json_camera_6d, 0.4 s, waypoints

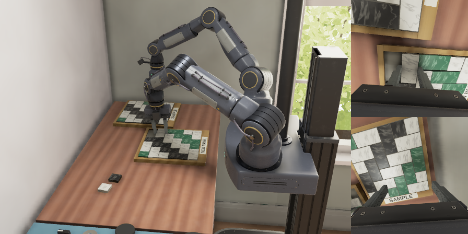R -89 -131 1963, 2 89 45, 29 -43 85, 110. L -67 62 1752, 11 90 43, 99 -4 -17, 39. Base. Camera 864, -2 -90 -44
{"right": {"position": [-0.089, -0.131, 1.963], "rotation": [-0.955, -0.117, 0.271, 0.295, -0.431, 0.853], "gripper": 0.110}, "left": {"position": [-0.067, 0.062, 1.752], "rotation": [0.135, -0.444, 0.886, 0.985, -0.036, -0.168], "gripper": 0.039}, "base": [0.000, 0.000, 0.000]}

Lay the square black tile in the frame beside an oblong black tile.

{"right": {"position": [-0.089, -0.131, 1.963], "rotation": [-0.955, -0.117, 0.271, 0.295, -0.431, 0.853], "gripper": 0.110}, "left": {"position": [-0.065, 0.062, 1.751], "rotation": [0.135, -0.445, 0.885, 0.985, -0.036, -0.169], "gripper": 0.054}, "base": [0.000, 0.000, 0.000]}
